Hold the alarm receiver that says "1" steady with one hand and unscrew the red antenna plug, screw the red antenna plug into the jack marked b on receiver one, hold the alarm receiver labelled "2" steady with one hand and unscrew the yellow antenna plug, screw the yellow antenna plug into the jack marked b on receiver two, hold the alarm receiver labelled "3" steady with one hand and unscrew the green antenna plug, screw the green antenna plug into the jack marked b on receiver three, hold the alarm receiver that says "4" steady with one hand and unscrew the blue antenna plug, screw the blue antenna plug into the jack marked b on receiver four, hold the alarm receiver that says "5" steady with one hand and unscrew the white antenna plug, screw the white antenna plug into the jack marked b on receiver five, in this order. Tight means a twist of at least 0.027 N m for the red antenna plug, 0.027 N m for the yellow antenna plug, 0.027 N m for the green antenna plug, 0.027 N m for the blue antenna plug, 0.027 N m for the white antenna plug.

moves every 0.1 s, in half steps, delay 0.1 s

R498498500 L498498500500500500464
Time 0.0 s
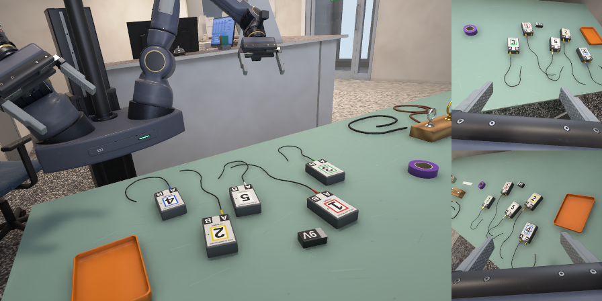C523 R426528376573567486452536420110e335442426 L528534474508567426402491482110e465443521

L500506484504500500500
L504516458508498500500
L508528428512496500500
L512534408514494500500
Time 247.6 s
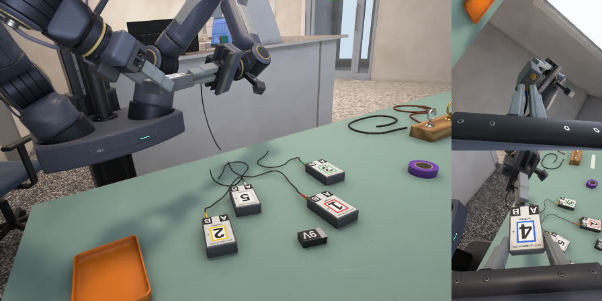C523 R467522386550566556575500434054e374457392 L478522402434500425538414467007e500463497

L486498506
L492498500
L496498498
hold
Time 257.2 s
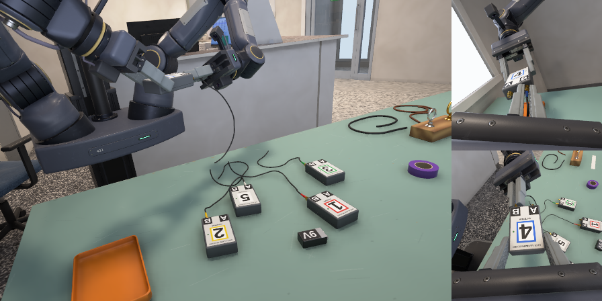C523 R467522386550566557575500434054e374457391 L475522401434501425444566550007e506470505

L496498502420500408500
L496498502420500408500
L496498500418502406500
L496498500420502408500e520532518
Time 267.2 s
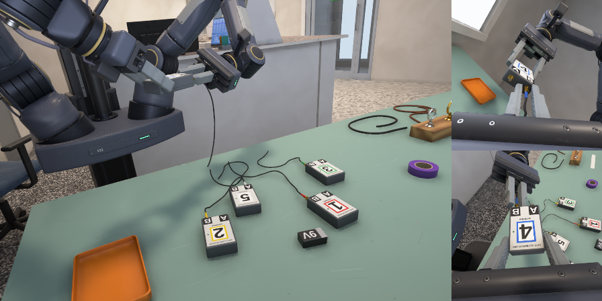C523 R467522386550566556575500434054e374457392 L475522401434500425447429546014e502465499

L496500502580500592500
L498500500582500594500
L498498500580500590500
L498498500570500580500e496498496
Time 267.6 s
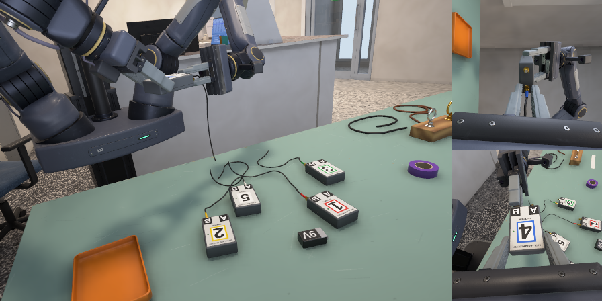C523 R467522386550566556575500434054e374457392 L475522401434500425508401493014e500464496

L498498502558500566486
L498498502534500538500
hold
hold
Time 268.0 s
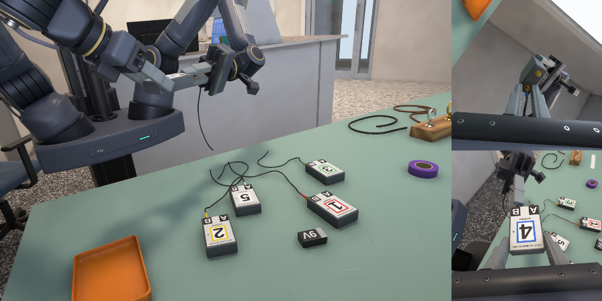C523 R467522386550566556575500434054e374457392 L475522401434500425537414466014e500463496

hold
hold
hold
hold
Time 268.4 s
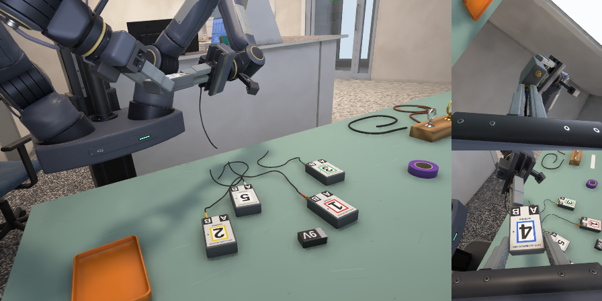C523 R467522386550566556575500434054e374457392 L475522401434500425537413467007e500463496

L498498502470500466500
L498498502442500432500
L498498502430500420500
L498498502428500418500
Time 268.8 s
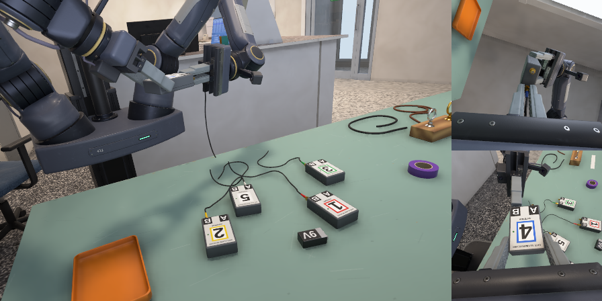C523 R467522386550566556575500434054e374457392 L475522401434501425501400499007e500464497

L498500500426500416500
L498498500428500418500
L498498502428500418500
L498498502428500418500
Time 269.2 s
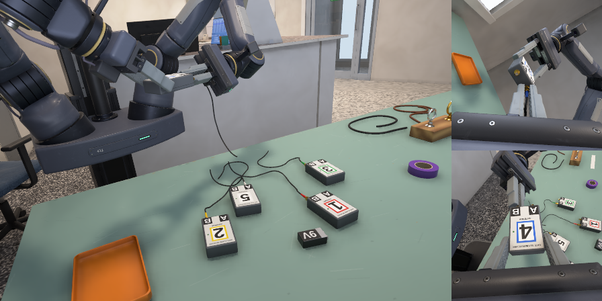C523 R467522386550566556575500434054e374457392 L475522401434501425446429546007e502465499

L498498502426502416500
L498498502426502416500e516516512
L498498502426500418500
L498498502428500418500
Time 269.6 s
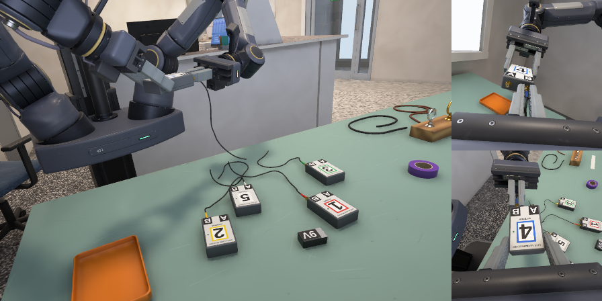C523 R467522386550566557575500434054e374457391 L475522401434500425425504566007e504468502

L498498502428500418500
L496498502428502418500
L498498502428502416500
L498498502428500418500
